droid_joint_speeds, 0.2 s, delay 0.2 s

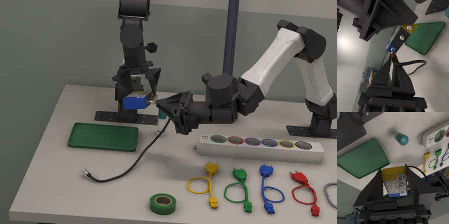R joints 2 -33 123 78 79 14, 190 -253 145, 20 19 -96, 17 96 23, 60. L joints 49 35 94 -21 37 87, 292 -207 163, -22 -96 -19, -17 23 -96, 8. Camera 1625 -232 762, -91 3 -42, 0 100 8

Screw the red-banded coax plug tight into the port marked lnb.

[0.00, 0.00, 0.00, 0.00, -0.04, 0.01, 0.34, 0.00, 0.00, 0.00, -0.04, -0.02, 0.00, 1.00]
